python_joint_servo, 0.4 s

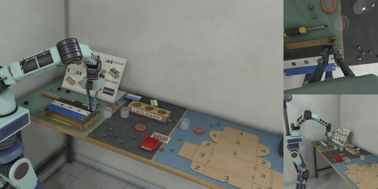R joints 71 60 65 105 -64 61 -166, 468 -214 91, 0 0 -100, 11 -99 0, 17. Torso joints 426. Base. Camera -824 -1027 962, 83 33 -45, 41 -91 9
arm.servo_j([1.241, 1.052, 1.132, 1.828, -1.115, 1.067, -2.901])
arm.gripper.move(0.017)
torso.move(0.426)
base.move(0.000, 0.000, 0.000)

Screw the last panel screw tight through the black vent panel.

arm.servo_j([1.215, 1.006, 1.077, 1.828, -1.061, 1.020, -2.490])
arm.gripper.move(0.001)
